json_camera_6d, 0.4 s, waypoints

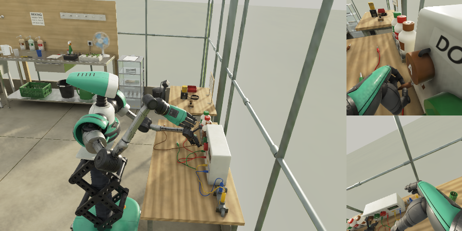R 51 2 1163, 27 17 95, 87 39 -31, 96, tips 15 -12 123, 21 106 124, 4 106 125, -13 107 122, -28 104 102. L 202 239 1852, 47 85 24, -2 29 -96, 2, tips 19 -36 106, 18 -59 109, 7 -46 61, -10 -44 54, -22 -43 49. Base. Camera 1111, 5 -89 -45
{"right": {"position": [0.051, 0.002, 1.163], "rotation": [0.422, -0.906, 0.038, 0.866, 0.390, -0.313], "gripper": 0.096, "thumb": [0.015, -0.012, 0.123], "index": [0.021, 0.106, 0.124], "middle": [0.004, 0.106, 0.125], "ring": [-0.013, 0.107, 0.122], "little": [-0.028, 0.104, 0.102]}, "left": {"position": [0.202, 0.239, 1.852], "rotation": [0.882, -0.446, -0.151, -0.020, 0.286, -0.958], "gripper": 0.002, "thumb": [0.019, -0.036, 0.106], "index": [0.018, -0.059, 0.109], "middle": [0.007, -0.046, 0.061], "ring": [-0.010, -0.044, 0.054], "little": [-0.022, -0.043, 0.049]}, "base": [0.000, 0.000, 0.000]}

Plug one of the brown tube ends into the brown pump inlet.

{"right": {"position": [0.051, 0.002, 1.163], "rotation": [0.421, -0.906, 0.037, 0.865, 0.389, -0.315], "gripper": 0.096, "thumb": [0.015, -0.012, 0.123], "index": [0.021, 0.106, 0.124], "middle": [0.004, 0.106, 0.125], "ring": [-0.013, 0.107, 0.122], "little": [-0.028, 0.104, 0.102]}, "left": {"position": [0.214, 0.238, 1.850], "rotation": [0.783, -0.592, -0.188, -0.018, 0.281, -0.960], "gripper": 0.000, "thumb": [0.023, -0.064, 0.085], "index": [0.026, -0.030, 0.083], "middle": [0.007, -0.046, 0.062], "ring": [-0.011, -0.044, 0.054], "little": [-0.022, -0.042, 0.050]}, "base": [0.000, 0.000, 0.000]}
